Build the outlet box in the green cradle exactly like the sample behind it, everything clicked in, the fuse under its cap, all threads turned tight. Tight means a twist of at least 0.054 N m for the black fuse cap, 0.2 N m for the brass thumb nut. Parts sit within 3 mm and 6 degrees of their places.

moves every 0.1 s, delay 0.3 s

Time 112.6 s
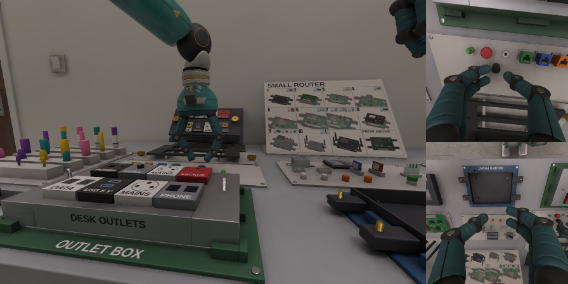C509 R567479301500600500401500511030t500476646i512523647m488523647e625444260 L493524347504600499401504510022t500520645i512481646m488481646e437434306

hold
L500507499
L500513499
L500512499
L501508500
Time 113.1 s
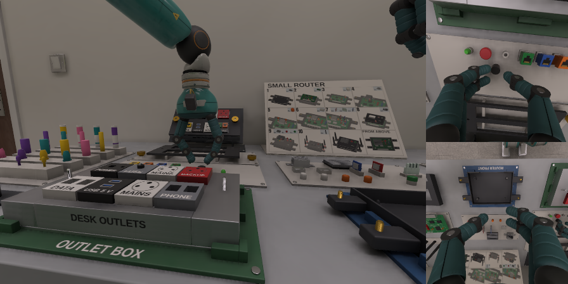C509 R567479301500600500401500511030t500476646i512523647m488523647e626444260 L493526347504600499401504510022t500520645i512481646m488481646e437435306

hold
hold
Lt500496500i500504500m500503500
Lt500495500m500504500
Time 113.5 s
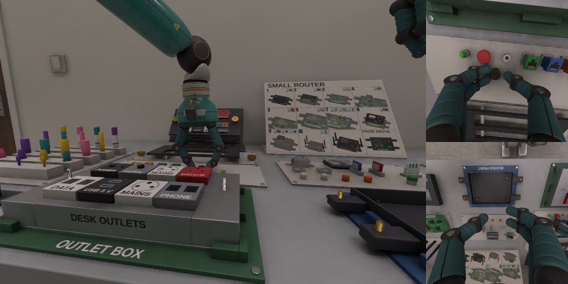C509 R567479301500600500401500511030t500476646i512523647m488523647e626444260 L493530346504600499401504510022t500520645i512481646m488481646e438436307

Li500505500m500504500
Lt500495500i500505500m500504500
Lt500496500i500505500m500504500
Lt500501500i500499500m500504500
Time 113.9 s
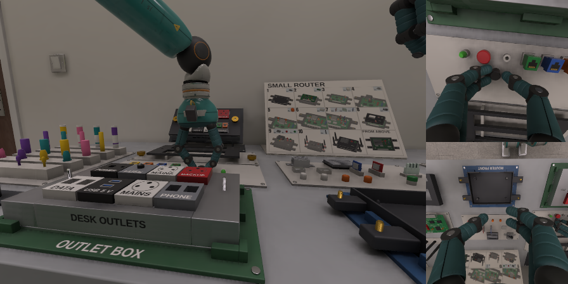C509 R567479301500600500401500511030t500476646i512523647m488523647e626444260 L493530346504600499401504510015t500516645i512484646m488483646e438437307

Lt500498499i500502499m500501499
Lt500493497i500504498m500503498
L500499500t500491497i500506498m500503498
L499488499t500493497
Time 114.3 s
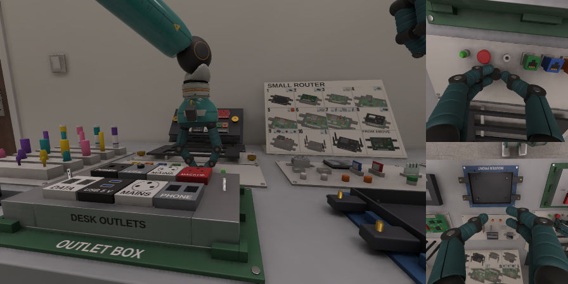C509 R567479301500600500401500511030t500476646i512523647m488523647e626444260 L493530346504600499401504510012t500515646i512486647m488486647e438437307

L497475496t500494498m500504499
L490466488500502499500
L481465478500505500500i500506498
L473475469500507500500m500505499e463482482
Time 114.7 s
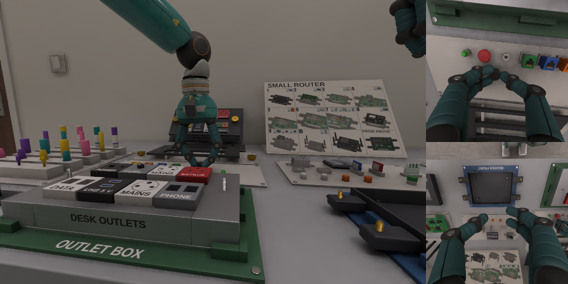C509 R567479301500600500401500511030t500476646i512523647m488523647e625444260 L492524346504600499401504510010t500513645i512487646m488486646e436434305

L468488462499508500500t500493497e455493483
L466497461499508500500t500492497i500507498m500506498e450504484
L467500463500508501500t500491496i500508497e456505483
L475503471500506501500
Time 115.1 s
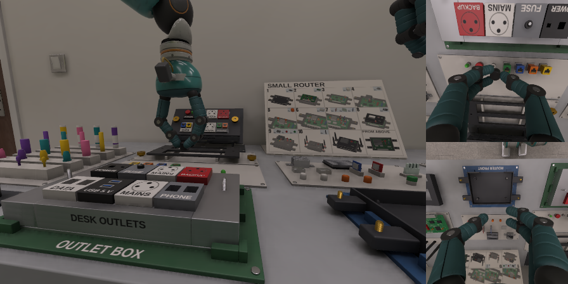C509 R567479301500600500401500511030t500476646i512523647m488523647e625444260 L483514335504600499402505518010t500513645i512487646m488486646e425427300

L486506482499504500500
L493506491
L498504498
hold
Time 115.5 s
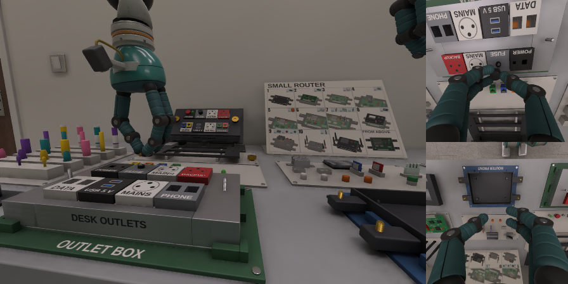C509 R567479301500600500401500511030t500476646i512523647m488523647e626444260 L471515320504600499404504529009t500513645i512487646m488486646e405428292

hold
hold
hold
hold
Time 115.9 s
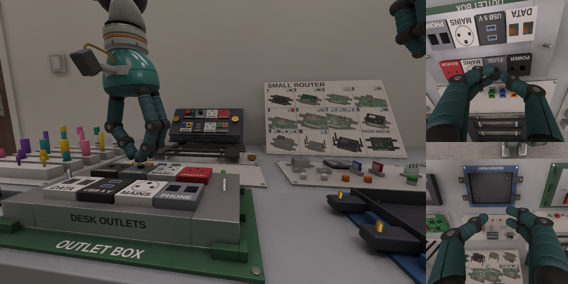C509 R567479301500600500401500511030t500476646i512523647m488523647e626444260 L470516319504600498405505529009t500512645i512488646m488486646e405429291

L500502500501488504500t500493497i500506498m500507497
L500504499501477506500e509500506
L500505499500473504500e505503505
L499505499500475502500e503502503
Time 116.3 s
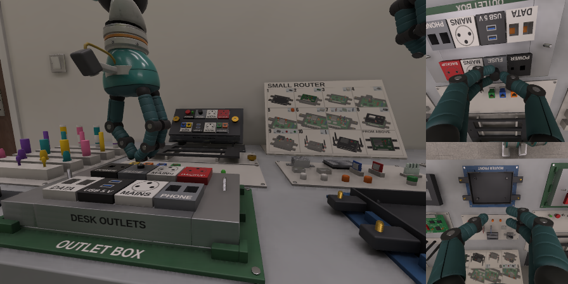C509 R567479301500600500401500511030t500476646i512523647m488523647e626444260 L470516319502600499403502522008t500512645i512488646m488486646e407428292

L500503499500484501500e502500501
L500502500500498500500
L500501501500524500500
L500501502500548500500
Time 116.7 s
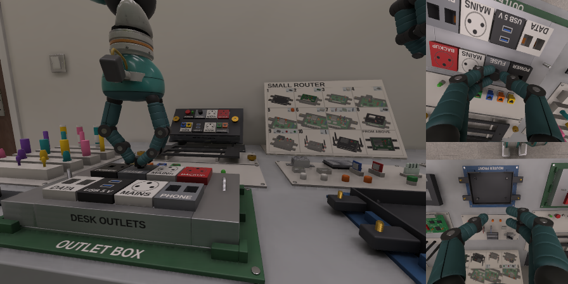C509 R567479301500600500401500511030t500476646i512523647m488523647e625444260 L470518319498600499401498489008t500513645i512489646m488486646e408429294

L500501502500557500500e495507502
L500500502500558500500
L501500502500559500500
L501501501500559500500e496508502
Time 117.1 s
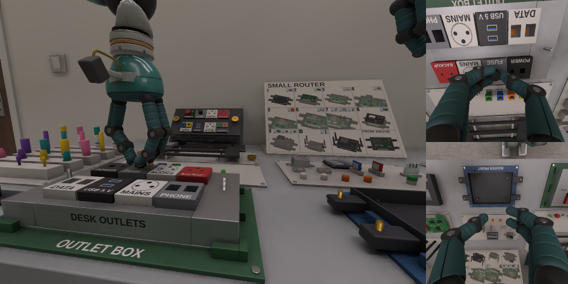C509 R567479301500600500401500511030t500476646i512523647m488523647e626444260 L470518319498600500406498535008t500513645i512489646m488486646e407431294

L501500501500559500500
L502500500500559500500e497505501
L502500500500559500500
L502500499500559500500
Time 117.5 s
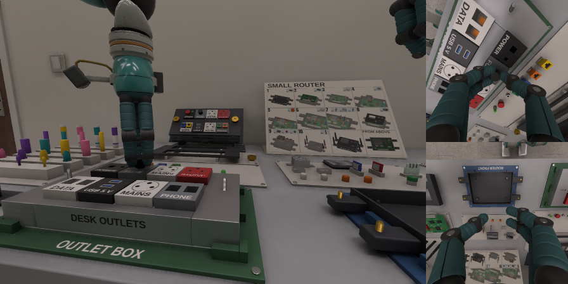C509 R567479301500600500401500511030t500476646i512523647m488523647e626444260 L470518320499600501480499598008t500513645i512489646m488486646e404435295

L501500499500559500500e497506501
L501500499500559500500
L501500498500559500500t500491497i500503499
L500500498500558500500e497506501
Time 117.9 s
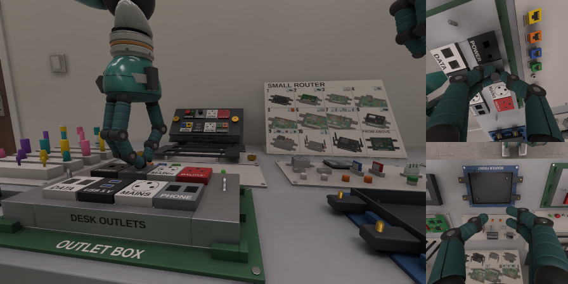C509 R567479301500600500401500511030t500476646i512523647m488523647e626444260 L471518320500600501555499583008t500513645i512489646m488486646e403437296

L500500498500559500500
L500500498500559500500e498505501
L499500498499559500500
L499500499500559500500e499504501
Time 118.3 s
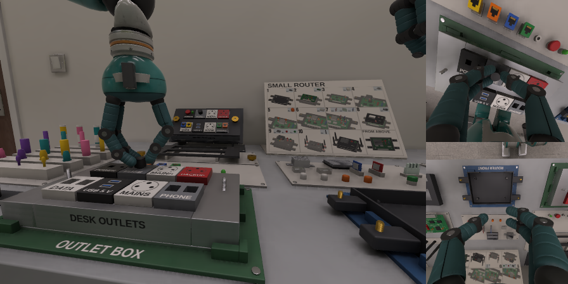C509 R567479301500600500401500511030t500476646i512523647m488523647e625444260 L471518319501600500600499509008t500513645i512489646m488486646e402440296

L499500499500559500500
L498500499500559500500
L498500500500559500500e499504501
L498500500500558500500
